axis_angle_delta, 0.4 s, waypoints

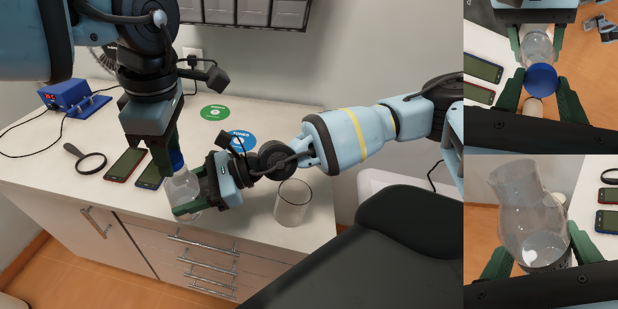R 446 -87 105, 34 88 -34, 94 -35 3, 62. L 436 -86 218, 2 1 -100, -83 56 -1, 40. Camera 162 -42 470, 63 -37 -69, -51 -86 0

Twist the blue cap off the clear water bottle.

right position: -0.2 -7.5 2.0; rotation: -0.36 -0.93 -0.07 11.6; gripper: 5.5
left position: -1.4 -1.2 1.5; rotation: -0.35 -0.94 -0.06 8.0; gripper: 0.1
